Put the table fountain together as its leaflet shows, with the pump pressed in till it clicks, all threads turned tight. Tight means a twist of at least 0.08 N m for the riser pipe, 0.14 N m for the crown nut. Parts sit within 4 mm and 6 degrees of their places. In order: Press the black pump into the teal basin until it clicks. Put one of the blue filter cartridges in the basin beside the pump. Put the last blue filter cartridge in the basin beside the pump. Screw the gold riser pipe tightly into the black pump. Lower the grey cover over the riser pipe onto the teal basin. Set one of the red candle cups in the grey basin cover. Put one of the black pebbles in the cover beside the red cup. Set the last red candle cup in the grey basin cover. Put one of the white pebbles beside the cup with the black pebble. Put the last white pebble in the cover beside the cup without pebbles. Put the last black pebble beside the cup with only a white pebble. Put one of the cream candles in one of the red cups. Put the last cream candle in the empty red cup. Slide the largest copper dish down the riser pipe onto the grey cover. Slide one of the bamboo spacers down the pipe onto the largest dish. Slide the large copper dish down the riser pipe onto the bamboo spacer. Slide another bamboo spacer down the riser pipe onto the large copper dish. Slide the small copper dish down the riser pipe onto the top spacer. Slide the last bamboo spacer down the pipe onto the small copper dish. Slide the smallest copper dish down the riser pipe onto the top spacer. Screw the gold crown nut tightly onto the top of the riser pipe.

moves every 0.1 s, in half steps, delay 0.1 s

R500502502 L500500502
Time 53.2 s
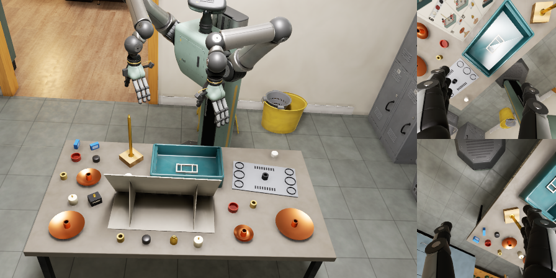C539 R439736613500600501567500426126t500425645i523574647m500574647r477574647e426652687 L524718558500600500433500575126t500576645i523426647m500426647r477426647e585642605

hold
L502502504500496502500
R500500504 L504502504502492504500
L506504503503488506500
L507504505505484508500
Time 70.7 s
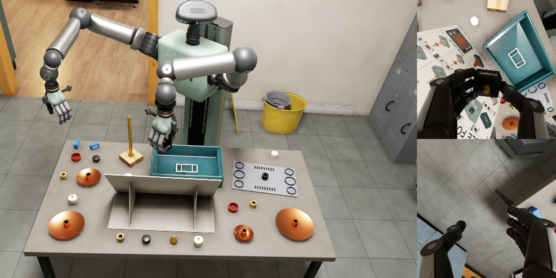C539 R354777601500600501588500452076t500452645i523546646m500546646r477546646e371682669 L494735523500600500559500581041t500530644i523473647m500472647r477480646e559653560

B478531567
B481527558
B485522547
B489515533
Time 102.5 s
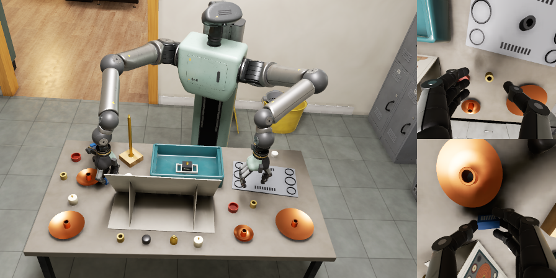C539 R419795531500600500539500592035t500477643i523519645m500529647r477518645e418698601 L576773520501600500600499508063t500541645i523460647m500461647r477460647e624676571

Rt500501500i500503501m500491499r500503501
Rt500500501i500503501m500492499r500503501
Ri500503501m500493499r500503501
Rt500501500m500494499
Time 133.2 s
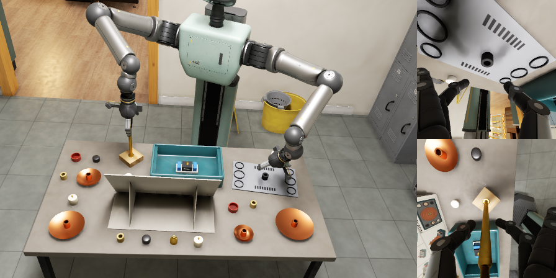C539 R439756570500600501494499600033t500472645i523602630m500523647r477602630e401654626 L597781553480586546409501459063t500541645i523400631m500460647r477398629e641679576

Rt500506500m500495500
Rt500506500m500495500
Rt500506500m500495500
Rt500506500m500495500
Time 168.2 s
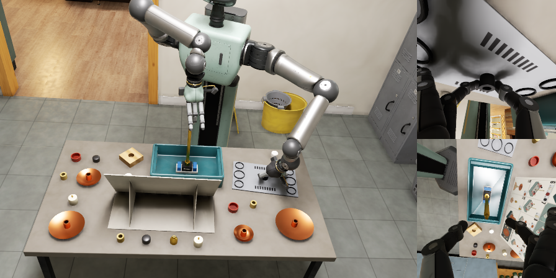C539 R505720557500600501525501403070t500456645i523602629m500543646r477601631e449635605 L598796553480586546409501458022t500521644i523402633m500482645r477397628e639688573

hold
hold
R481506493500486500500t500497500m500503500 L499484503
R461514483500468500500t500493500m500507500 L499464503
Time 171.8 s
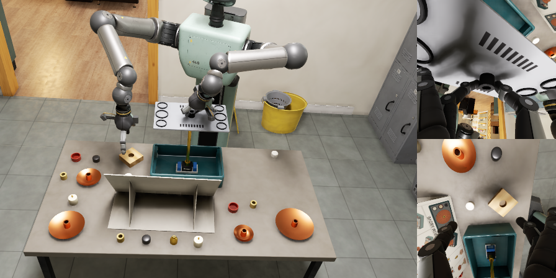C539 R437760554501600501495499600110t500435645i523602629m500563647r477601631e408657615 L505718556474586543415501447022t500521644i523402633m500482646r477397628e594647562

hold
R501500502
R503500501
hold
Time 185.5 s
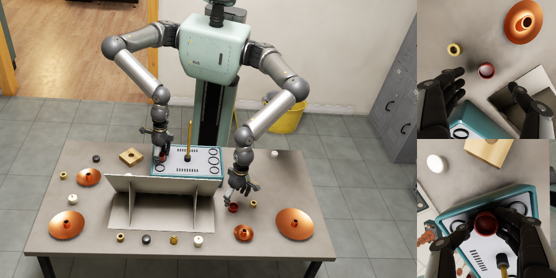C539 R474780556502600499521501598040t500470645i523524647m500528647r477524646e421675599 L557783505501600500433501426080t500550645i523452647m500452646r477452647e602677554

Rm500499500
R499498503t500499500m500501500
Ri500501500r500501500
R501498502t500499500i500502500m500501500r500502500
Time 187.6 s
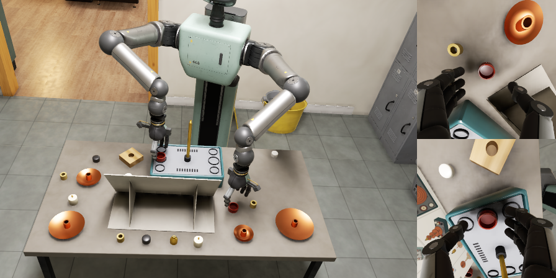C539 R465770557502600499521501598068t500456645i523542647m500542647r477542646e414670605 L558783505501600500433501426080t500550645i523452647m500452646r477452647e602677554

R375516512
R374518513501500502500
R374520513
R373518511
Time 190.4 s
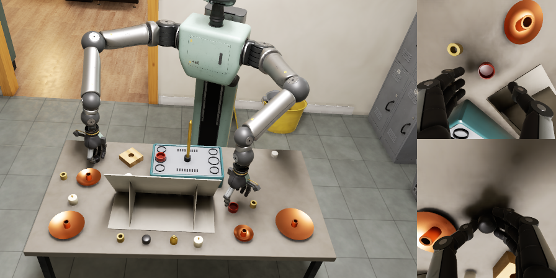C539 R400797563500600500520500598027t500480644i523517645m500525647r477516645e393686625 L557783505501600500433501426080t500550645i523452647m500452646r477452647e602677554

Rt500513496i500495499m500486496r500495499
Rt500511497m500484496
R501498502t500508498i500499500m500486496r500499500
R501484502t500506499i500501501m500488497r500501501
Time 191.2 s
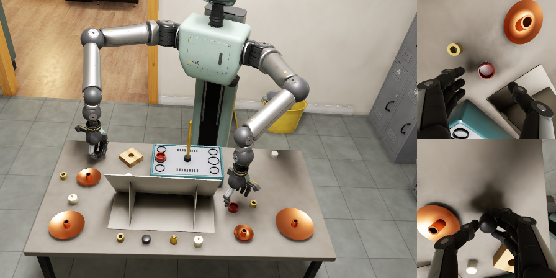C539 R406788564500600500529500596028t500478645i523517645m500525647r477517646e392682628 L557783505501600500433501426080t500550645i523452647m500452646r477452647e602677554

R615460514500554500500m500491498e512486483
R627464516500564500500t500503499e519490474
R629466517502572499500t500504499e525494464
R632466517502576499500e535486453
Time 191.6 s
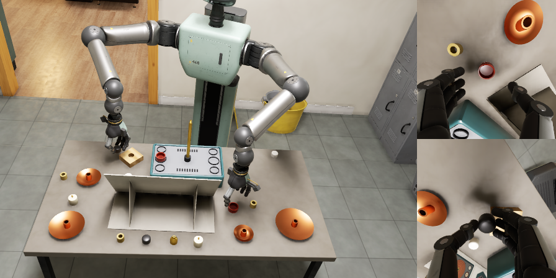C539 R431780566499600499568501574028t500477645i523518646m500523647r477518646e395679623 L557783505501600500433501426080t500550645i523452647m500452646r477452647e602677554

R632466517502576499500e545472446
R631466516502572499500e558458440
R627466516501568497500e565464441
R620472516499558498500e567468444
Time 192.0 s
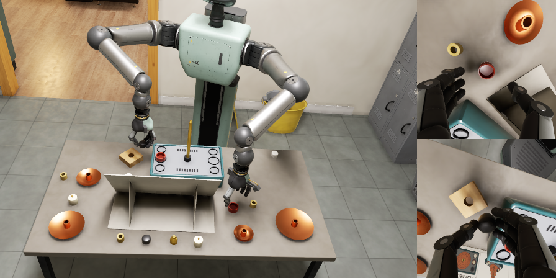C539 R460772569499600500596501529028t500477645i523518646m500523647r477518646e407671611 L557783505501600500433501426080t500550645i523452647m500452646r477452647e602677553

R603488516500546500500e565476450
R562514509500530500500e546494465
R521538503501514497500e518518483
R499534503
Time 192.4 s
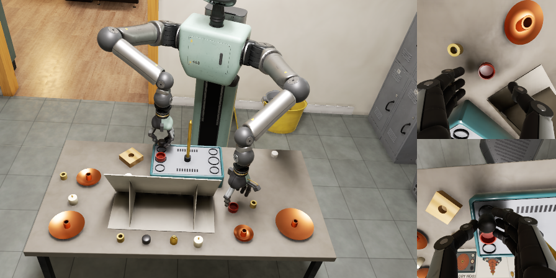C539 R474775571500600501600500505028t500477645i523518646m500523647r477518646e417670603 L558783505501600500433501426080t500550645i523452647m500452646r477452647e602677554

hold
R499502503
hold
L501506502t500498500i500502500m500502500r500501500
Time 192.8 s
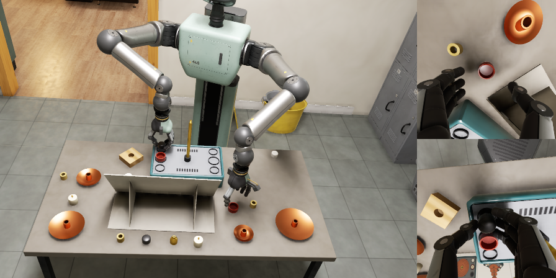C539 R474775571500600500600500505028t500477645i523518646m500523647r477518646e416671603 L558783505501600500433501426080t500550645i523452647m500452646r477452647e602677554

R499506503 L500526500t500495500i500505500m500506500r500504500
R499510503 L502546499t500492500i500509500m500509500r500508500
R501516502 L504552500t500489500i500511500m500511500r500510500
R501516502 L504546498i500511500m500511500r500511500
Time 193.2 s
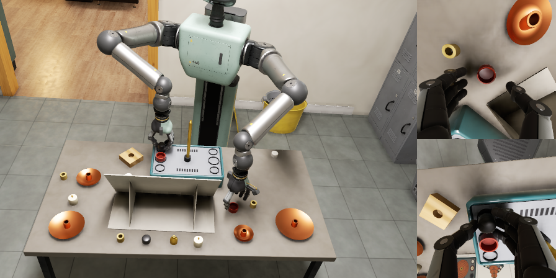C539 R474777571500600500600500505028t500477645i523518646m500523647r477518646e416672602 L558791505501600501433501426065t500543645i523460647m500460646r477459647e601682553

R499514503 L503538501t500492500i500511500m500511500r500512500
R499512503 L501528502t500491500i500510500m500510500r500512500
L499520503t500490500i500505500m500505500r500505500
L499512503t500495500i500504500m500504500r500504500
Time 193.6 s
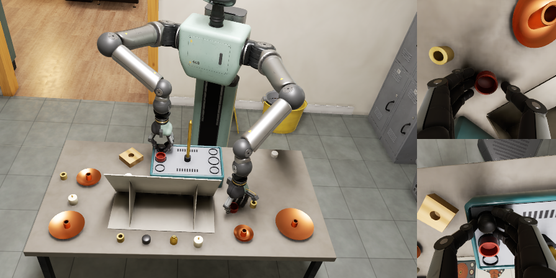C539 R474779571500600500600500505028t500477645i523518646m500523647r477518646e416674602 L558797505501600500433501426044t500533645i523471647m500471647r477471647e600686552

L501506502t500495500
Lt500496499i500503500m500503500r500504499
Lt500490497i500505499m500506499r500507498
Lt500485496i500507498m500509498r500509498
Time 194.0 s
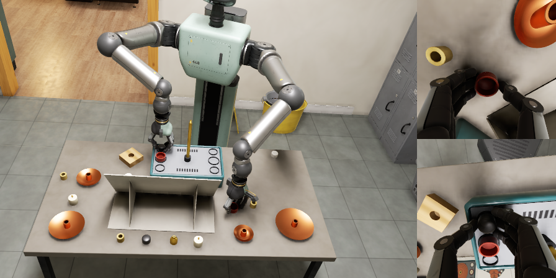C539 R474779571500600500600500505028t500477645i523518646m500523647r477518646e416674602 L558798505501600500433501426040t500530645i523474647m500472647r477475646e600686552

Lt500488496m500508498r500506498
Lt500491498m500509498r500504499
L499502503t500495499i500500501m500509498r500501500
Lt500498500i500499501m500508499r500499501
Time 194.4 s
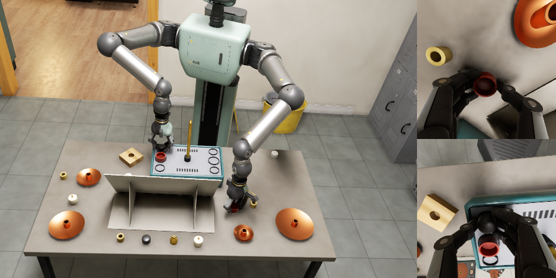C539 R474779571500600500600500505028t500477645i523518646m500523647r477518646e416674602 L558798505501600500433501426039t500527644i523479645m500470647r477479645e600686552

Lt500499500i500498501m500507499
Lt500499500i500498500m500506499r500498500
Rt500503499m500497499 L500492500t500499500i500497500m500505499r500498500
Rt500501500m500500501 L500476500t500499500
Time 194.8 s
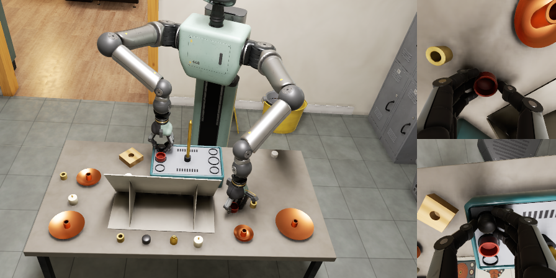C539 R474779571500600500600500505028t500477645i523518646m500523647r477518646e416674602 L558798505501600500433501426040t500529645i523477646m500471647r477478646e600686552

R501500502t500499500m500501500 L500456504498496501500t500499500r500499501
Ri500501500r500501500 L501442513500490500500t500499500
R501492502t500498500i500502500m500501500r500502500 L504438536500478500500m500506499
R501478502i500503500m500501500r500503500 L505446573500466500500m500505500e557466522
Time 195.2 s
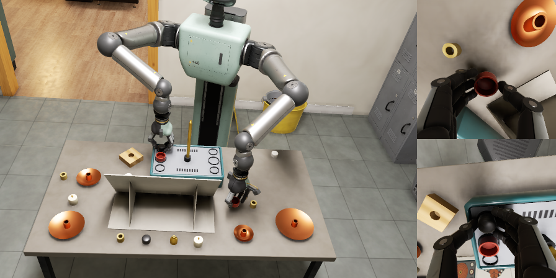C539 R474778571500600500600500505032t500475645i523519646m500525647r477519646e416673602 L558785510501600500443500418040t500530645i523476646m500472647r477477647e605680554

R493466499t500495500i500506500m500505500r500506500 L506458601500454500500
R479460497t500492499i500510500m500507499r500510500 L503466618500446500500
R450468488t500490499i500512500m500509499r500512500 L485470620500442500500m500504499
R415486478t500489500i500513501m500510500r500513501 L463470615502438499500m500503499
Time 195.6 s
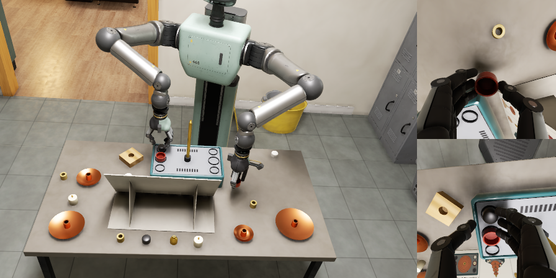C539 R466771569500600500600500505047t500467645i523530646m500532647r477530646e413669606 L557777535500600499480499402040t500530645i523476646m500472647r477477647e619677560

R394504462t500488500i500513501m500511500r500513500 L440470603502438499500t500499500i500500501e472474491
R393512442t500490500i500511501m500509500r500511500 L420472593502440499500e442460481
R416512420i500507500e506504493 L416478579502448499500e429474476
R443512398e535506466 L422490570503458501500e427488477
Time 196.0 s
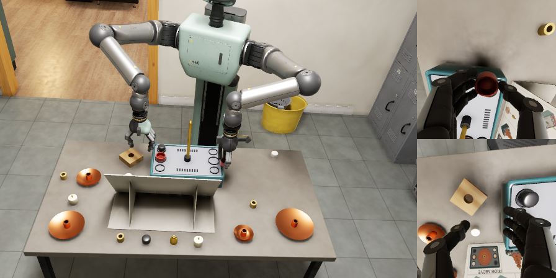C539 R446773555501600501600499505067t500457645i523542647m500542647r477542646e407670611 L540771553501600499521499402041t500530645i523475647m500472647r477477647e609671557

R467516392e553514448 L445510548501472502500e437486483
R479526404 L473532524501484502500e462498489
R489534434 L494536507e484510494
R497542470 L503520501
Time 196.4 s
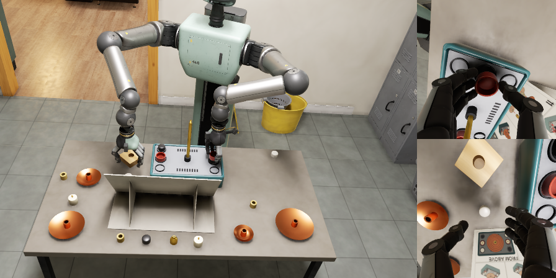C539 R442778538501600501600499505068t500456645i523543647m500542647r477542646e419674600 L535776558500600500531500405041t500530645i523476647m500472647r477477647e600671554

R502536495496500502500
R500520504 L501500502500500500500
R499506503 Lr500499500
hold
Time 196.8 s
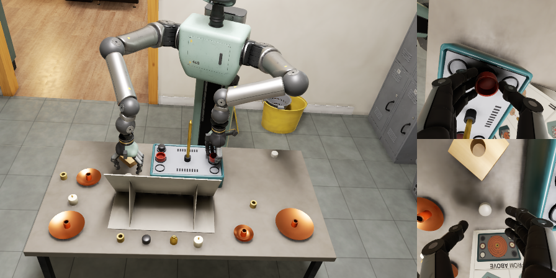C539 R442783537500600500600500505068t500456645i523543647m500542647r477542646e419677600 L535777558500600500531500405041t500530645i523476647m500472647r477477647e600671554

hold
R500524504t500504500i500497500m500497500r500496500 L500506504
R496548506t500507500i500493500m500493500r500493500 L499510507501500502500
R494554507t500510500i500490500m500490500r500490500 L501516506
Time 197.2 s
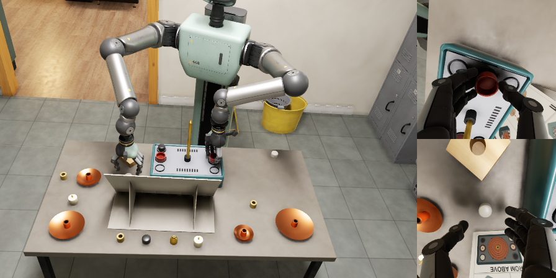C539 R441787537500600500600500505063t500459645i523540647m500540647r477539646e419681599 L535778558500600500531500405041t500530645i523476647m500472647r477476647e600672554

R496546506t500512500i500489500m500489500r500489500 L501518502
R498536505t500512500i500488500m500488500r500488500 L501514502
R499530503t500512500i500488500m500488500r500488500 L499512503
R501522502t500502500i500499500m500499500r500499500
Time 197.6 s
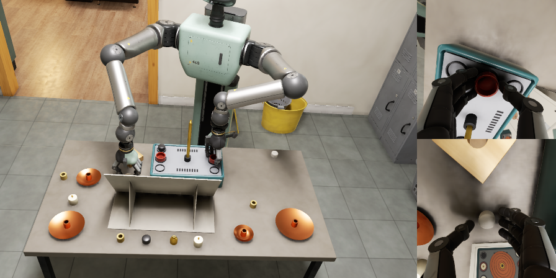C539 R441796538500600500600500505034t500473645i523525647m500525647r477525647e420686598 L535781558500600500531501405040t500530645i523476647m500472647r477476647e600674553

R501514502t500507498i500496499m500496499r500497499
Rt500502500i500497500m500497500r500498500
Rt500505500i500495500m500495500r500495500
Ri500496500m500496500
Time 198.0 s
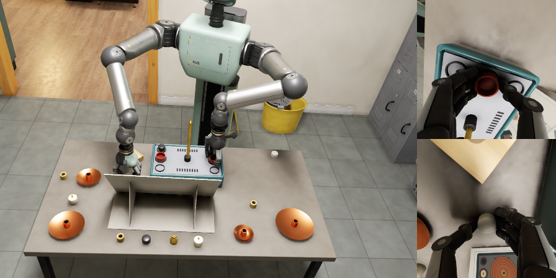C539 R441797538500600500600500505031t500475645i523523647m500524647r477523646e420687598 L535781558499600501531501405041t500530645i523476647m500472647r477476647e600674553

Rt500503499i500499499m500498499r500499500
Rt500508497i500497499m500495498r500498499
Rt500514495i500494498m500491497r500495498
hold
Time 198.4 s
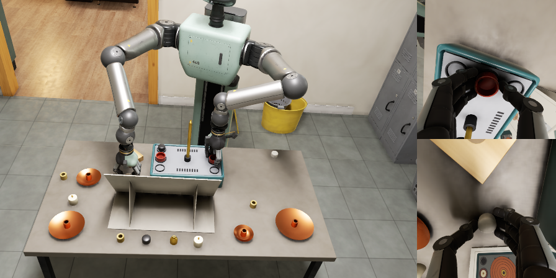C539 R441797538500600500600500505028t500479644i523519646m500524647r477520645e420687598 L535781558500600501531501405041t500530645i523476647m500472647r477476647e600674553

Rt500513496i500494499m500487497r500495499
R501498502m500485496r500496499 Lm500502500
R501484502m500484496 Lt500499500m500501500
R500464504t500509498m500486497r500498500 L501500502t500501500m500499500
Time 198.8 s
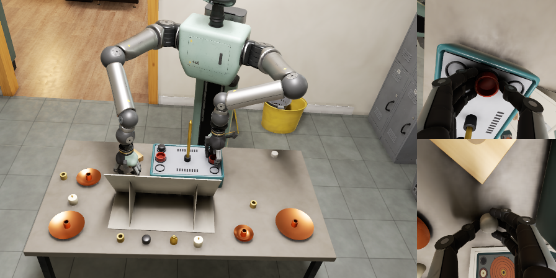C539 R441796538500600500600500505027t500482643i523514645m500526647r477515644e419686599 L535781558500600501531501405041t500530645i523476647m500472647r477476647e600674553

R499450522t500506498m500487497r500500501e483460515 Li500499500r500499500
R501444548t500504499i500501500m500488497r500502501 L501496502t500502500i500498500m500499500r500498500
R501442581t500502499i500503501m500489497r500503501 L501484502m500499500r500498500
R500446608502500499500t500501500i500504501m500490498r500503501 L504472503t500504500i500496500m500497500r500496500
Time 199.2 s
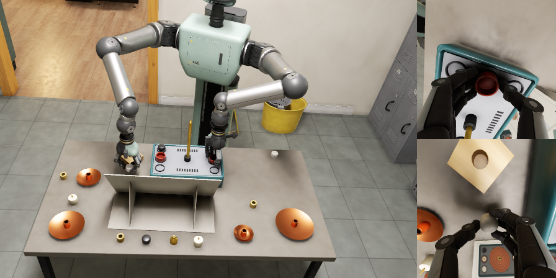C539 R441784548500600499600500505028t500480644i523514645m500526648r477515645e411677606 L535779558499600500531501405043t500532646i523474647m500471647r477474647e600673554

R500448622t500501500i500504501m500491498r500503501 L517464503t500506500i500491500m500494500r500491500
R502448623t500501500e438462580 L538466500t500509500i500489500m500491500r500489500
R503448618 L573486501t500510500i500488500m500489500r500488500
R503454605t500503499m500491498 L605510503i500490500m500491500r500490500
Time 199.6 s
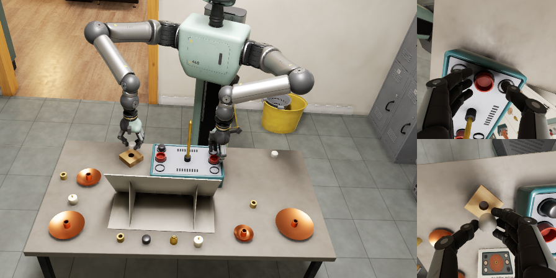C539 R441772573500600499600500506029t500478645i523518646m500524647r477518646e397669623 L543773558499600500531501405059t500539646i523464647m500462647r477464647e610670558

R503468581t500504499 L621524503m500495500e615520552
R502480556t500505499 L624528501e614522564
R501492530i500499500 L615526501e600526568
L603522502
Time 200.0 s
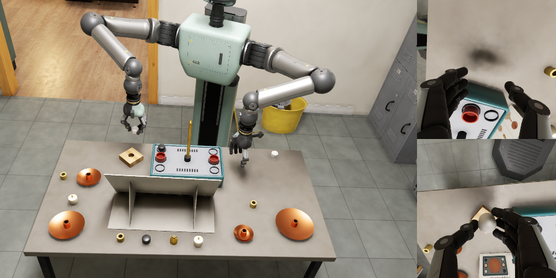C539 R441767586500600499600500505028t500478645i523518646m500524647r477518646e392667632 L569778559499600501531501405068t500544646i523458647m500458647r477458647e635675571

R499502503m500493498 L580520502
Ri500501500 L555516503
Rt500503499m500494498r500501500 L528510502
hold
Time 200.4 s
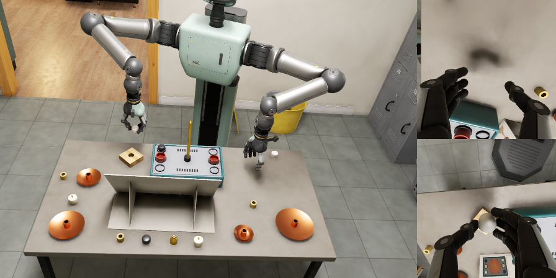C539 R441767586500600500600500505028t500478645i523518646m500524647r477518646e392667632 L582781559499600501531501405068t500544646i523458647m500458647r477458647e645680580

hold
Rt500504499m500493498
Rt500506498i500499500m500492498r500499500 B500500501
Rt500507498 B502498507
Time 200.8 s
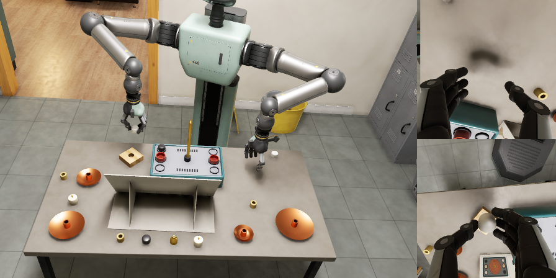C539 R441767586500600500600500506028t500478645i523518646m500523647r477519646e392667632 L582781559500600501531501405068t500544646i523458647m500458647r477458647e645680580

B504495517
Ri500499500 B507491530
Rt500506498 B510487541
Rt500505498m500493498 B514484552
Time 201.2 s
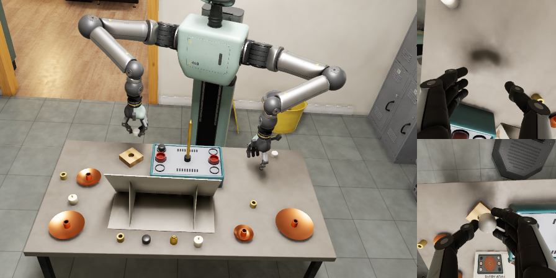C539 R444767577500600500599500514028t500478645i523517646m500524647r477518646e392667619 L587781562500600501539501408068t500544646i523458647m500458647r477458647e648680588

Rt500504499i500501500 B516481561
Rt500503499r500501500 B517479568
B518478573
Rt500504499m500492498 B520478576
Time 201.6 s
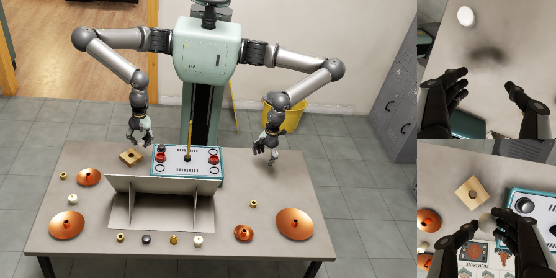C539 R454767558500600500594500533028t500478645i523518646m500524647r477519646e395667588 L597781571500600501556501417068t500544646i523458647m500458647r477458647e652680609

Rt500505498i500499500r500499500 B520478577
Rt500507498m500491498 B519478575
B518478573
Ri500499500 B517480567
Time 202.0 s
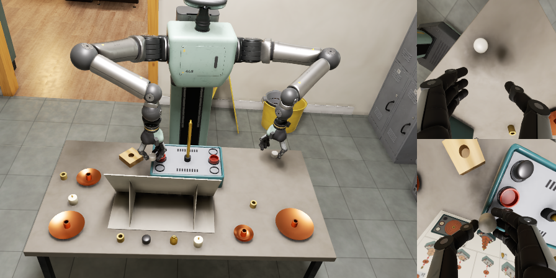C539 R471767538500600500584500554028t500478645i523517646m500524647r477518646e405667554 L607781583499600500574501432068t500544646i523458647m500458647r477458647e651680633

Rm500492498 B515483558
Rt500505499 B513485550
Rt500504499i500501500m500493498r500501500 B510488539
Rt500503499 B507492527
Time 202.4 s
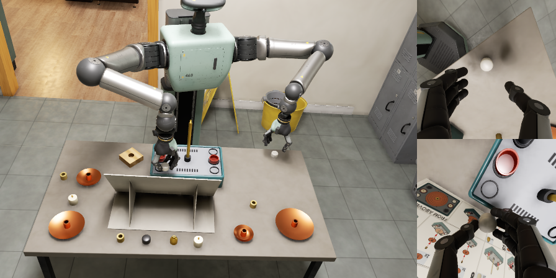C539 R484767527500600500575500566028t500478645i523516646m500524647r477518646e417667533 L611781592499600500583501444068t500544646i523458647m500458647r477458647e648680648

Rt500502499 B503496515
Ri500501500r500501500
Rt500504499m500492498
Rt500507498i500499500m500492498r500499500
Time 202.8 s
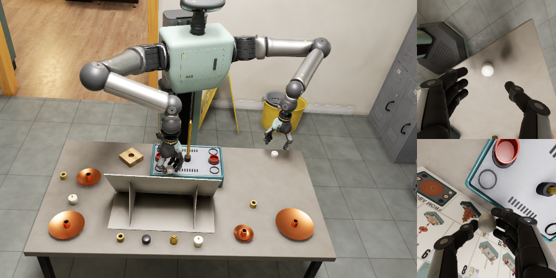C539 R486767526500600500573500568029t500477645i523518646m500523647r477519646e419667530 L612781595499600500584501446068t500544646i523458647m500458647r477458647e647680651

Rt500509498i500498500m500491498r500497500
Rt500509497r500497499
Rt500508498
Rt500505499m500492498r500501500
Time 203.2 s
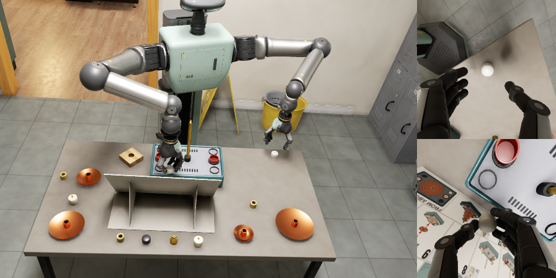C539 R486767526500600500573500568028t500479645i523516646m500524648r477516645e419667530 L612781594499600500584501446068t500544646i523458647m500458647r477458647e647680651

Rt500503499i500501500
Rt500502499i500502500m500493498r500503501
hold
R494500509500504500500t500502500i500502501m500494499 L501500502500496500500
